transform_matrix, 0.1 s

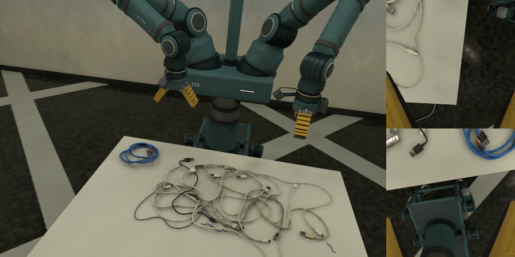R 441 -130 181, 0 0 -100, -1 -100 0, 85. L 450 269 162, 0 0 -100, -100 9 0, 87. Camera 1243 102 611, -83 -18 -53, -23 97 3
right matrix: 1.000 -0.011 -0.001 0.441 -0.011 -1.000 -0.001 -0.130 -0.001 0.001 -1.000 0.181; gripper: 0.085
left matrix: -0.092 -0.996 0.002 0.450 -0.996 0.092 -0.002 0.269 0.002 -0.002 -1.000 0.162; gripper: 0.087

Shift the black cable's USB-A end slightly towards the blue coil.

right matrix: 0.993 -0.121 -0.001 0.448 -0.121 -0.993 0.000 -0.124 -0.001 0.001 -1.000 0.169; gripper: 0.072
left matrix: -0.092 -0.996 0.002 0.450 -0.996 0.092 -0.002 0.270 0.002 -0.002 -1.000 0.161
